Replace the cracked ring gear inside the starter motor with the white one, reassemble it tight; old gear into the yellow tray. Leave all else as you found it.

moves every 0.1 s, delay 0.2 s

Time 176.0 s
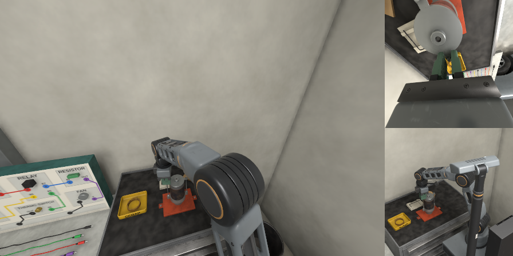C527 R467625354501600500519500402013e513548288

R500500500500444500500
R500500500500444501500
R500500500500444501500
R500500500500445500500
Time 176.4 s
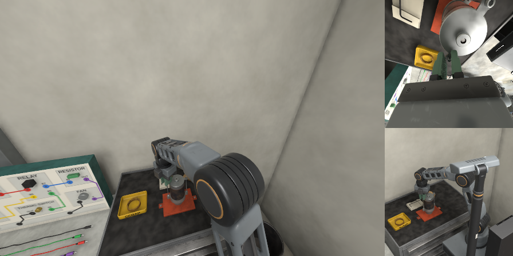C527 R467625354501600500585499448013e513548288

R500500500500448500487
R500500500500466500500
R501499500500485500500
R500499500500497500500
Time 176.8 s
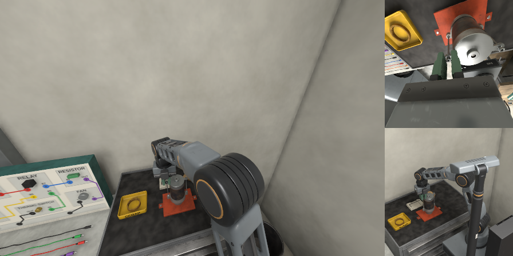C527 R467625354501600500597499526013e512548288

R501500500500506500500
R501500500500526500500
R501500500500545500500
R501500500500554500500
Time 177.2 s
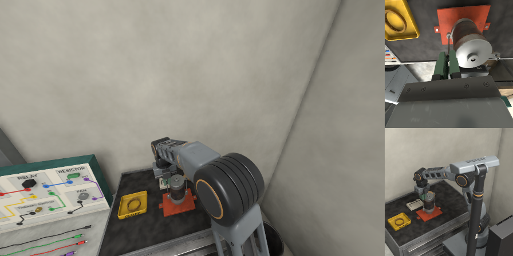C527 R467625354501600500594499535007e512548288

R501500500500555500500
R501500500500556499500
R501500500500556499500
R501500500500556499500
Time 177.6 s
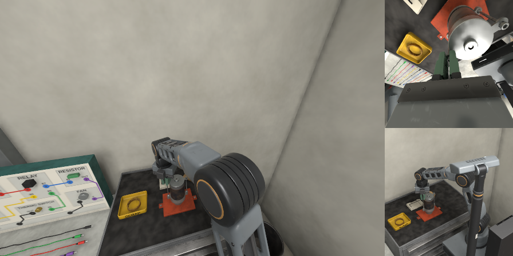C527 R467625354500600500593500463007e513548288

R501500500500555500500
R501500500500556500500
R501500500500556499500
R501500501500556499500
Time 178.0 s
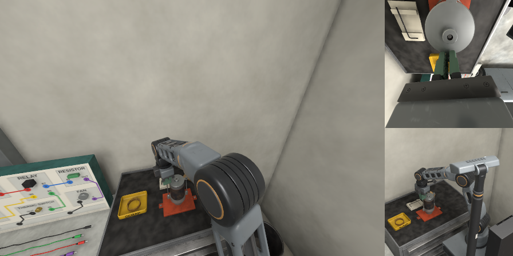C527 R467625354501600500536500407007e513548288

R501500501500556500500
R500500501500556500500
R501500501500556500500
R501500501500556500500
